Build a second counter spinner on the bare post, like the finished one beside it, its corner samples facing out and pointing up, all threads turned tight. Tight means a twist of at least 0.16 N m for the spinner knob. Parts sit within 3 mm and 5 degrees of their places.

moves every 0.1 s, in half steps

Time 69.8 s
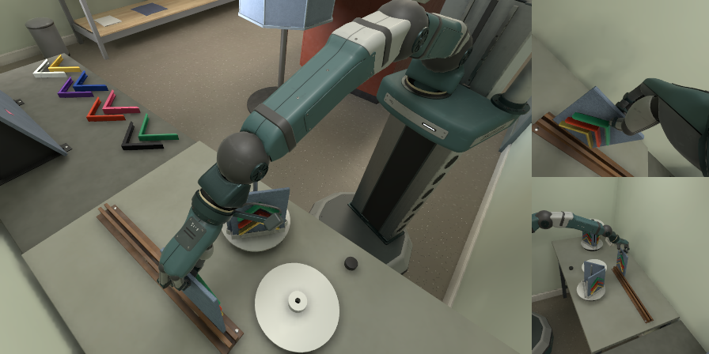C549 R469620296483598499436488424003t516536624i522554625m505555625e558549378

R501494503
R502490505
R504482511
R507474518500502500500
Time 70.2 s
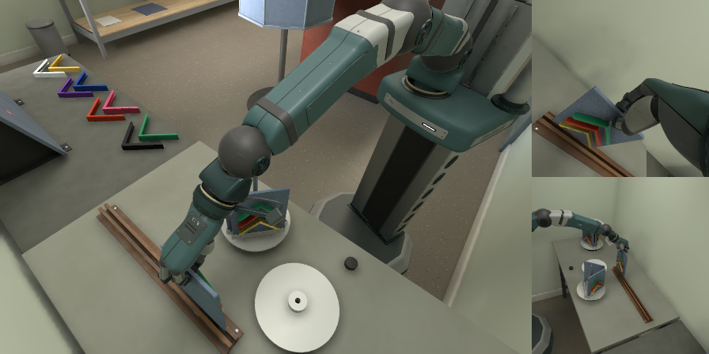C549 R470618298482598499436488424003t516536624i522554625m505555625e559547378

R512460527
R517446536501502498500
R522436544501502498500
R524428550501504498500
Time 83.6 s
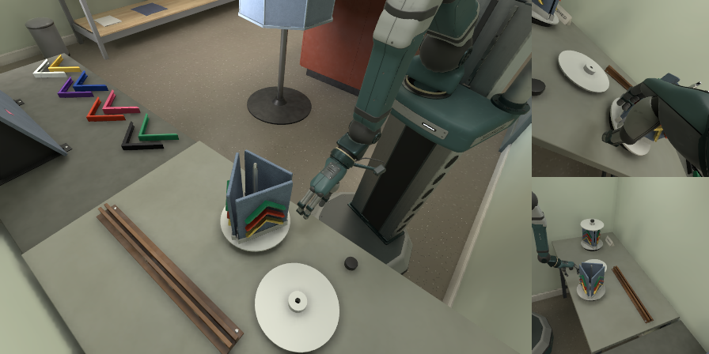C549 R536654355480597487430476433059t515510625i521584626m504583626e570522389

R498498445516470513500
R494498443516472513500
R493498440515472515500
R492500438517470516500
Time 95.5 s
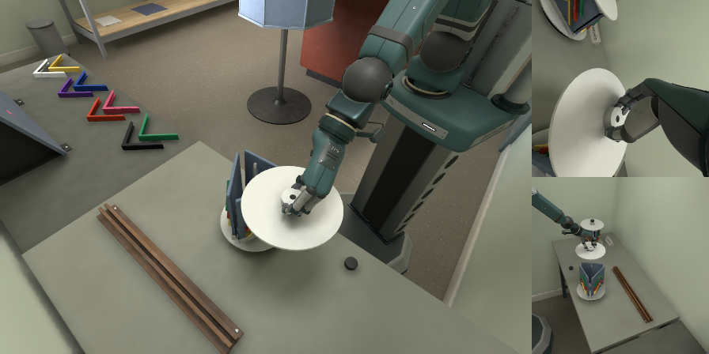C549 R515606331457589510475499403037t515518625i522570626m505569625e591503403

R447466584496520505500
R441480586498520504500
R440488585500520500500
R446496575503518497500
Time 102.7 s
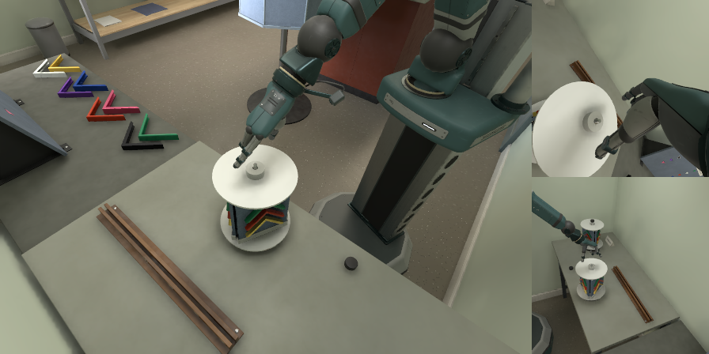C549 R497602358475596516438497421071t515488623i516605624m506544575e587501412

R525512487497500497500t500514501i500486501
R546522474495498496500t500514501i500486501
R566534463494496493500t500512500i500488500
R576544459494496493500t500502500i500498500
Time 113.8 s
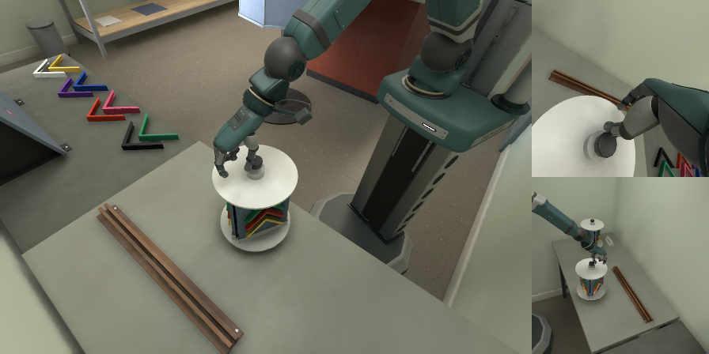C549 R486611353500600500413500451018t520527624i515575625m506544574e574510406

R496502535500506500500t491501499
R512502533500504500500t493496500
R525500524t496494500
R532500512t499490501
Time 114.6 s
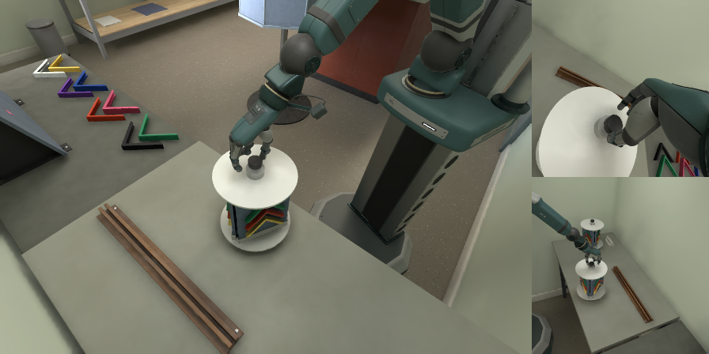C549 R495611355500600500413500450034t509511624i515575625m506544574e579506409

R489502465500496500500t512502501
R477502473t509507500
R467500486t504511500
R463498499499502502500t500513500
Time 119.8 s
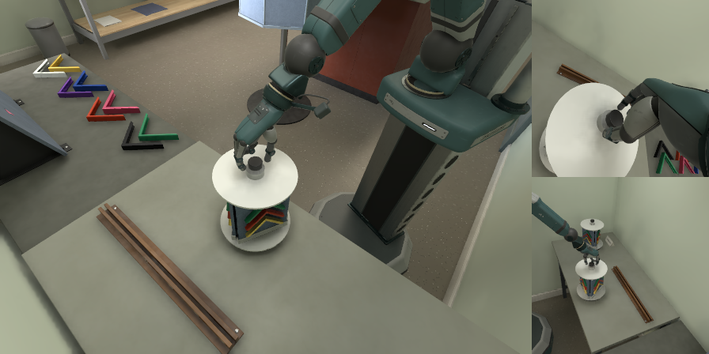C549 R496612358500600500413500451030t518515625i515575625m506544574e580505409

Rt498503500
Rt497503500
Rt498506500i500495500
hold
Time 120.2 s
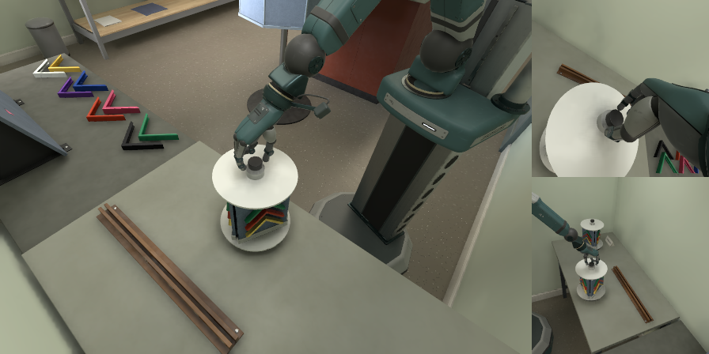C549 R496612358500600500413500451024t515519625i515573625m506544574e580505409

Rt500505500i500495500
Rt500505500i500495500
Rt500500499i500495500
Ri500495500
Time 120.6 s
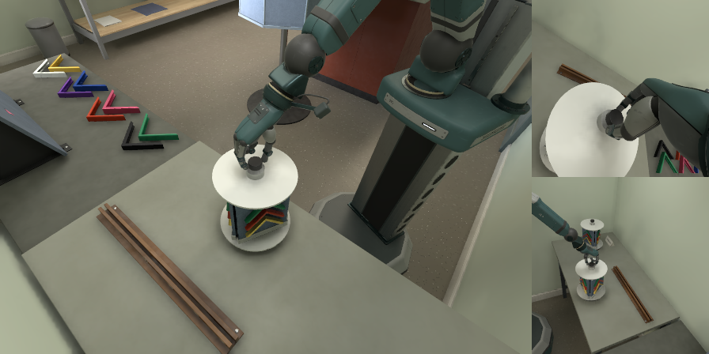C549 R496612358500600500413500451020t515521625i515568626m506544574e580505409

Rt500504499i500497499
Rt501512498i501492498m500500498
R502500501t502518497i502487496m500500497
Rt502519496i502485496
Rt501517496m500500497
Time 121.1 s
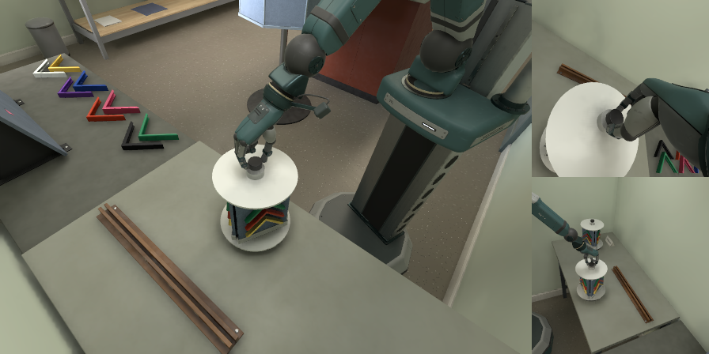C549 R496612359500600500413500451017t515524624i515567625m506544572e580505410

Rm500500497
Rm500500497
Rm500500497
hold
Rm500500497
hold
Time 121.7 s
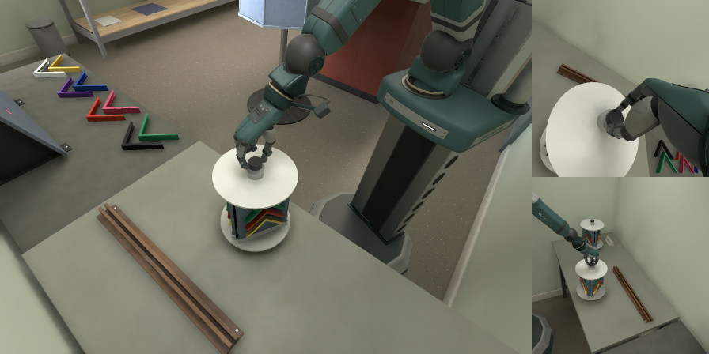C549 R496612358500600500413500451017t515524624i515567625m506544566e580505410

Rm500500497
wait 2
Rt501509498i501492498m500500502
Rt500496500i500504500m500500503
Rt498495500i502505500m500500504
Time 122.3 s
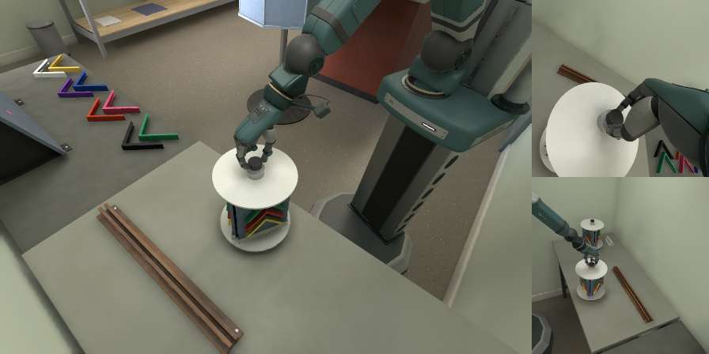C549 R496612358500600500413500451020t515522624i515569625m506544566e580505410

Rt492497500i508503500m500500503
Rt485503500i514498500m500500503
Rt483508500i517492500
Rt487510500i511491500m500500502
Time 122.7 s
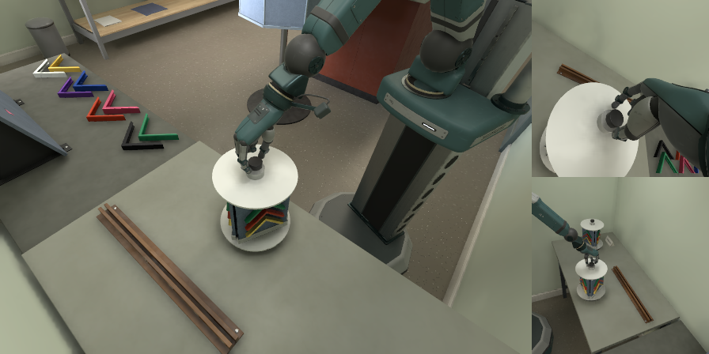C549 R496612358500600500413500451016t499524625i531567626m506544570e580505409

Rt498512500i503489499
Rt508515499i493486497m500500502
Rt513516498i490484495
Rt515510500i492488496
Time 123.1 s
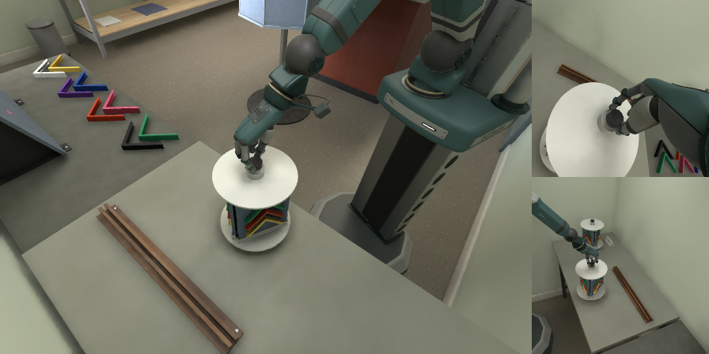C549 R496612358500600500413500451005t498532624i530560625m506544572e580505409

Rt515509500
Rt515510499i493488495
Rt515511498i492488495
Rt515512496i491488494
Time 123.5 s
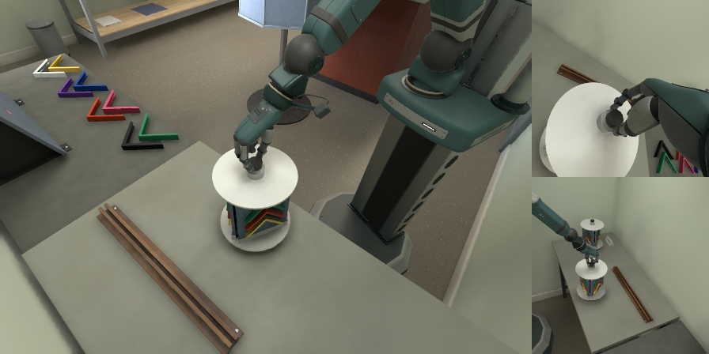C549 R496612358500600500413500451011t502528625i527563626m506544572e580505409

Rt516514495i492487494
Rt515515495i493486494m500500501
Rt514517495i495485495
Ri497484495
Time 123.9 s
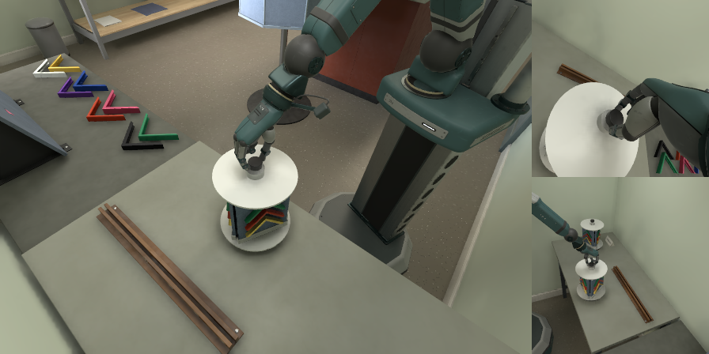C549 R496612358500600500413500451016t509524624i518566625m506544572e580505409

Rt506499500i497502500
Rt505496500i498505500
Rt504496500i499505500
R499500502t497498500i505503500
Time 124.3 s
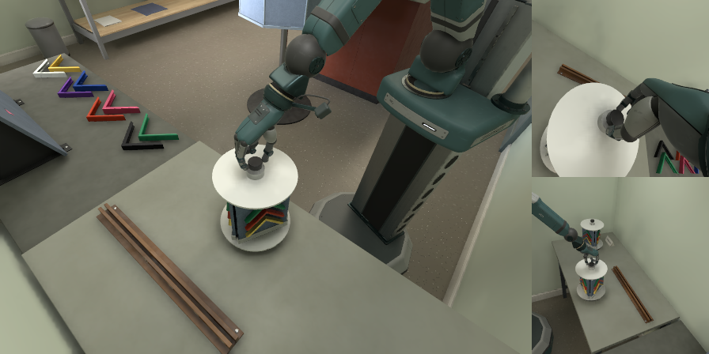C549 R497612358500600500413500451022t514520624i516571625m506544573e580505409

Rt488501500i512499500
Rt483506500i516494500
Rt485509500i514492500
Rt494511500i506490499
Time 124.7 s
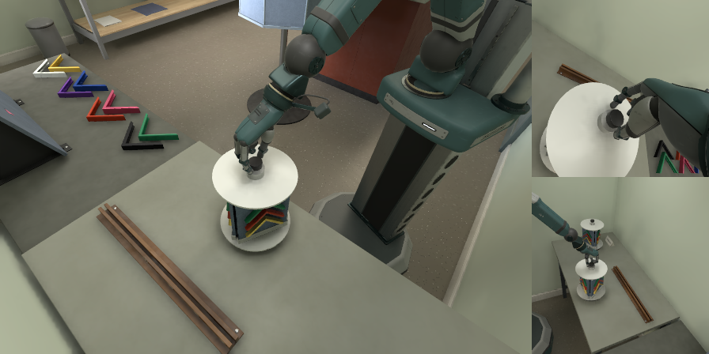C549 R496612358500600500413500451014t496525625i533565626m506544573e580505409

Rt505514500i497487498
Rt512517499i491484496
Rt515511499
Ri492488496
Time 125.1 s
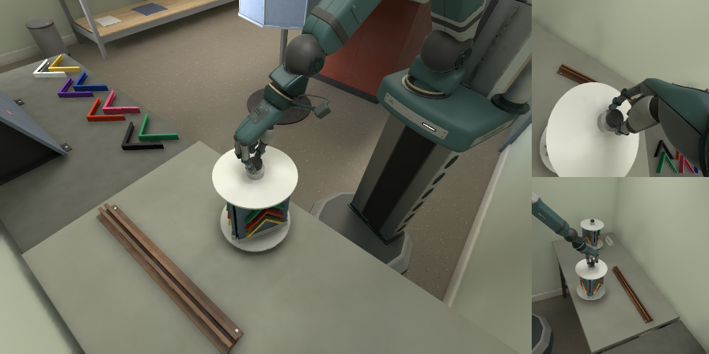C549 R496612358500600500413500451006t499531625i531560626m506544573e580505409

Rt514510499i492488495
Rt516510498i492488495
Rt517511497i492488494
Rt518512497i492488495
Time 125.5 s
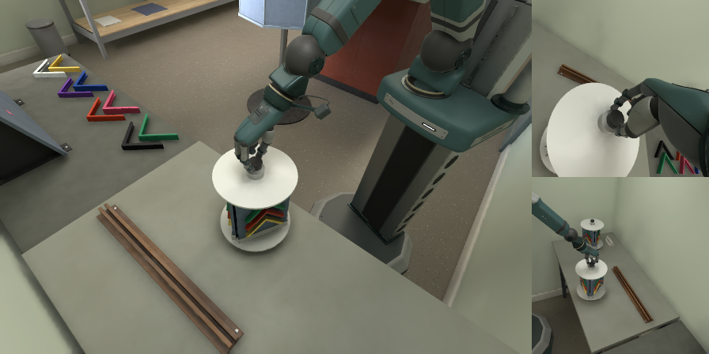C549 R497613358500600500413500451009t499528623i526562625m506544573e580505409

Rt519513497i492488495
Rt519514497i493487495
Rt519515496i494487495
Rt514515496
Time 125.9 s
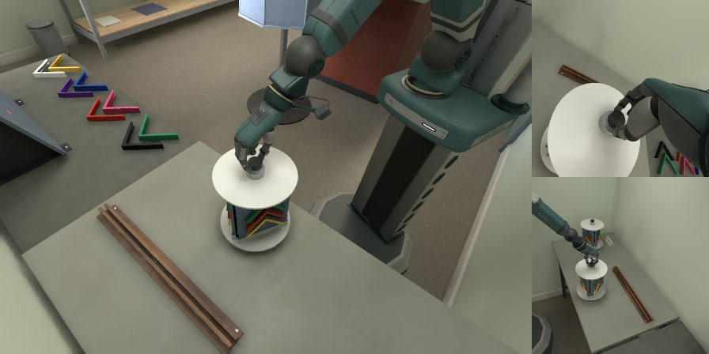C549 R497613358500600500413500450014t503525623i518565625m506544573e580505409

Rt513509499i498493498
Rt511499501i498503500
Rt511494501i498507500
Rt510495501
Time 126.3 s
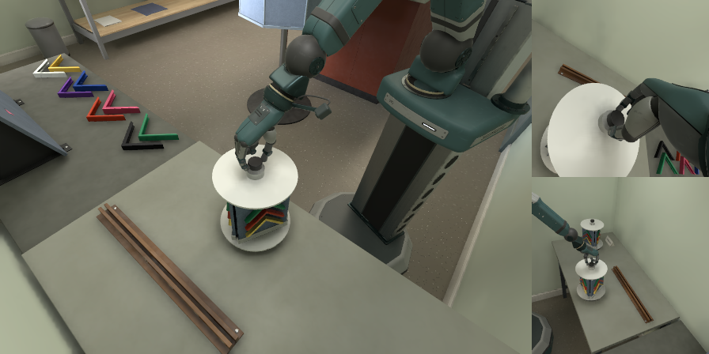C549 R497612358500600500413500451021t512521624i516570625m506544573e580505409

hold
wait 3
Rt500501500i500501500m500500501
Rm500500502
Rt500504500i500498500
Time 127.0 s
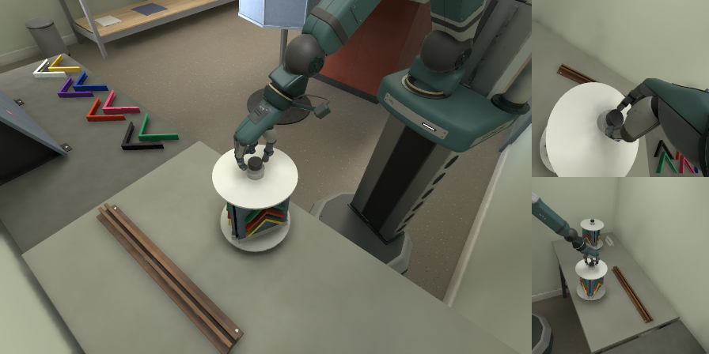C549 R496612358500600500413500451024t515520624i515572625m506544574e580505409

Rt500506500i500495500
hold
Rt500501500i500495500
Rt500501500i500499500
Rt501508498i501493498m500500499
Rt501514497i502488497m500500497
Rt501518496i502485496
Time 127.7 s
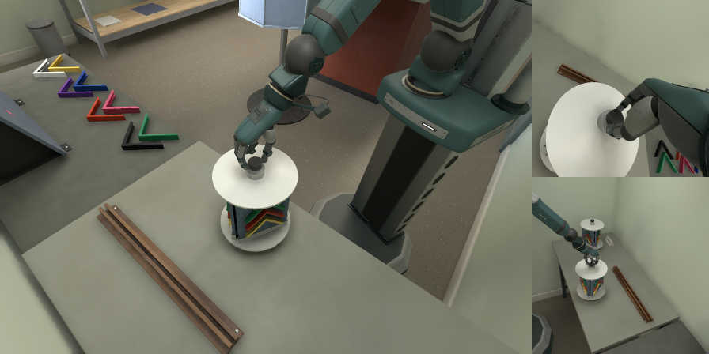C549 R496612358500600500413500451017t515523624i515567625m507544573e580505409

Rm500500497
Rm500500497
Ri502485496m500500497
Rm500500497
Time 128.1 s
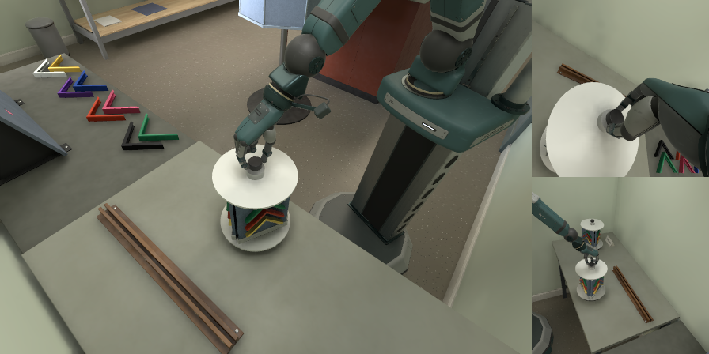C549 R496612358500600500413500451017t515524624i515567625m507544569e580505409

hold
Rm500500497
hold
hold
Rm500500497
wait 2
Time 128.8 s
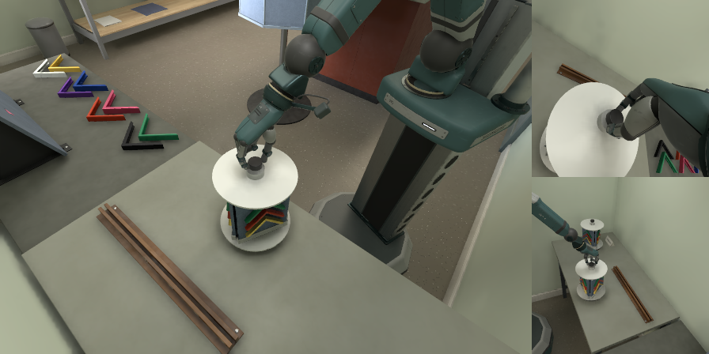C549 R496612358500600500413500451017t515524624i516567625m507544564e580505409

Rt502517496m500501499
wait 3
Rt501513497i502488497m500500501
Rt500499500i500501500m500500502
Rt499495500i501505500m500500503
Rt494496500i506504500
Rt487501500i512500500m500500503
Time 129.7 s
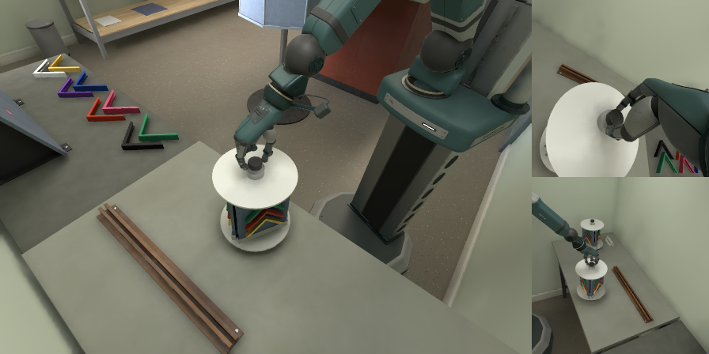C549 R496612358500600500413500451022t514520625i517571625m507545566e580505409

Rt483506500i516494500
Rt485509500i513492500
Rt495511500i505490499m500500501
Rt505514500i496487498
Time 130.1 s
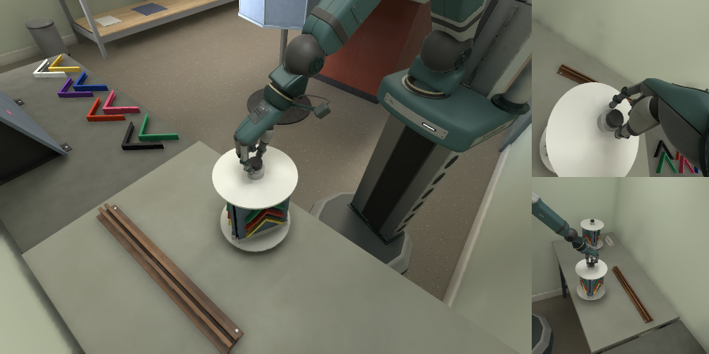C549 R496612358500600500413500451012t496528625i534563625m507545568e580505409

Rt513517499i491483496m500500501
Rt515511499i492487496
Rm500500501
Rt515510499i492488495
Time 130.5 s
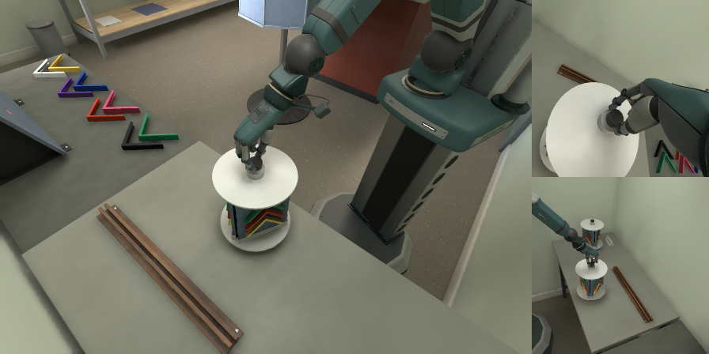C549 R496612358500600500413500451007t500530625i531560625m507545569e580505409

Rt515511498i491488495
Rt517512497i491489494
Rt518513496i491488494m500500501
Rt519514496i492488494
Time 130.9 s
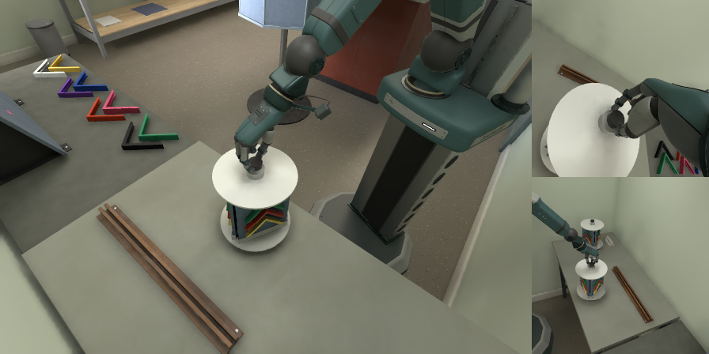C549 R497613358500600500413500451010t499529623i525562625m507545569e580505409

Rt520514497i493488495
Rt521515497
Rt516514498i498487496
Rt515506500i498494498
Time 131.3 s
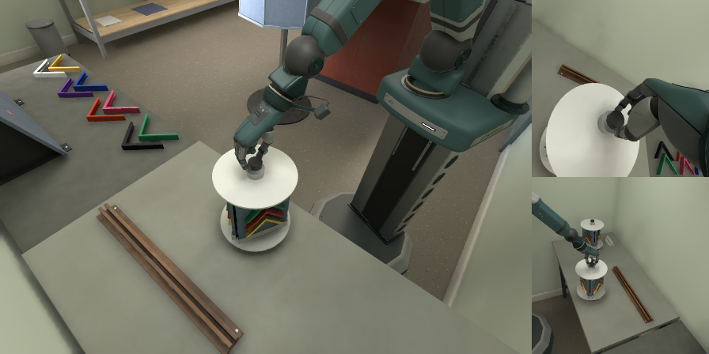C549 R496613358500600500413500450013t500527623i518564625m507545570e580505409

Rt516496502i498504500
Rt516492502i498507500
hold
hold
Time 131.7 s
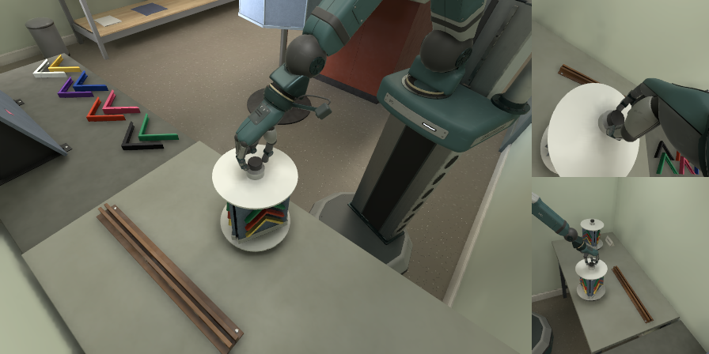C549 R497612358500600500413500451022t514520625i516570625m507545570e580505409

Rt501499500
hold
hold
Rt500501500i500501501m500499503
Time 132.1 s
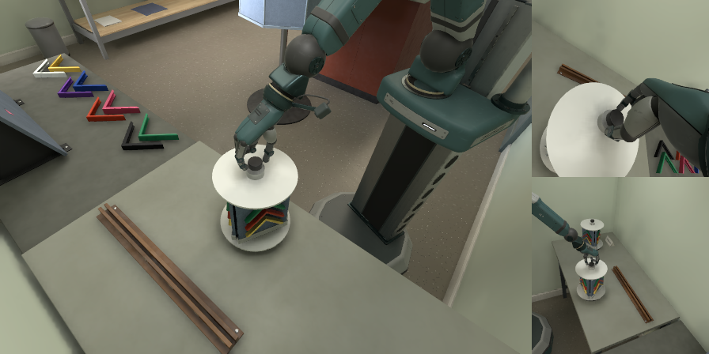C549 R496612358500600500413500451024t515519625i516571625m507545570e580505409

Rm500499504
R499500502t500498500i500505500
R493500510500502500500
R486500522500506500500
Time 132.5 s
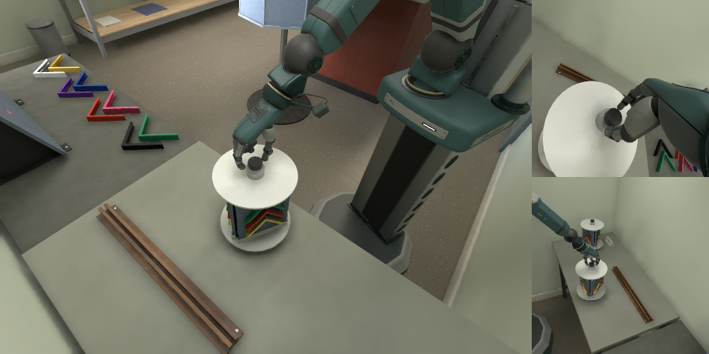C549 R495612360500600500412500452027t515518625i516576625m507544574e580505410

R479502534501508498500
R472504545502510494500
R466510549504512491500
R465516546506512485500
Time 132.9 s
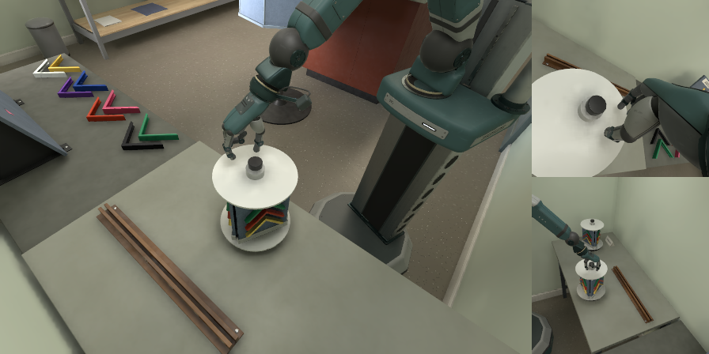C549 R489614369506600502409506460028t515517625i516577625m507544574e577507412

R472520534506508485500
R480518522505504489500
R490516513502502494500
R497514507
